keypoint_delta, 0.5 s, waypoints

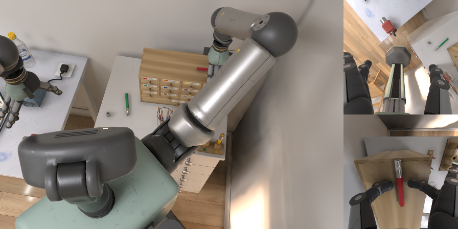R 222 907 699, 1 100 0, -7 0 -100, 28, tips 0 -24 129, 23 100 131, 0 22 131, -23 100 132. L -392 775 442, 0 100 0, 75 0 66, 126, tips 0 76 145, 23 -101 130, 0 -74 147, -23 -101 130. Base. Camera 1125, 5 88 47, 100 -5 0

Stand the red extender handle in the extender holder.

R489493501500499504499499495t500500500i500503497m500500500r500503497 L500500500500500500500500500t500500500i500498498r500498498 B500500500
